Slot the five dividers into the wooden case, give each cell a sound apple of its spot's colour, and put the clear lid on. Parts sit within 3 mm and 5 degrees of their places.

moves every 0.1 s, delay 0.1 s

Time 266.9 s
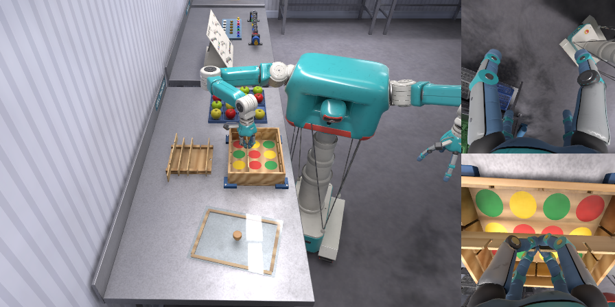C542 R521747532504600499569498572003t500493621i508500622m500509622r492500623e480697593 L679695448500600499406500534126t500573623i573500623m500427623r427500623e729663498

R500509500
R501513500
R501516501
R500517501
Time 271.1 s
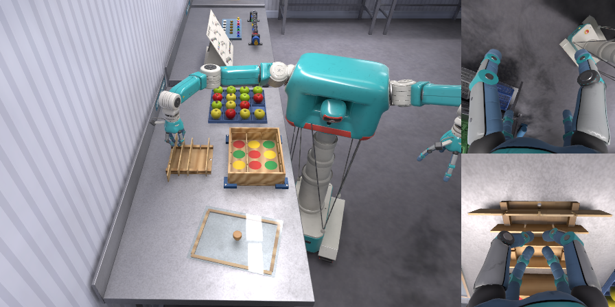C542 R441743533501600500571499570022t500482623i518500623m500518623r482500623e480695595 L679695448500600499406500534126t500573623i573500623m500427623r427500623e729663498

R489520502
R497510502500500501500
hold
hold
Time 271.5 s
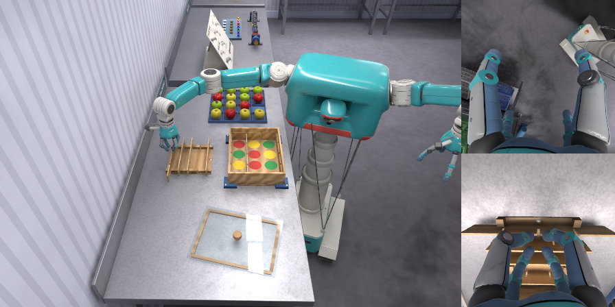C542 R436750533500600500571500570022t500482623i518500623m500518623r482500623e481699590 L679695448500600499406500534126t500573623i573500623m500427623r427500623e729663498

R500498500
hold
hold
R501507501
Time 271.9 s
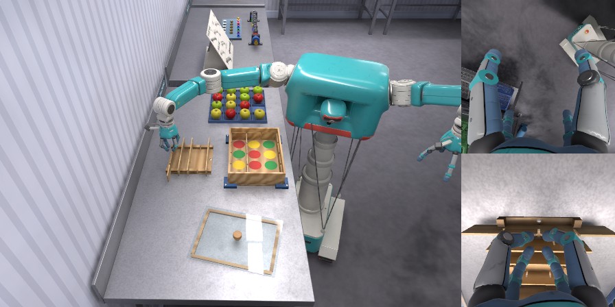C542 R436750533500600500571500570022t500482623i518500623m500518623r482500623e481699590 L679695448500600499406500534126t500573623i573500623m500427623r427500623e729663498

R501515502
R501519502
R500517501
R500513500
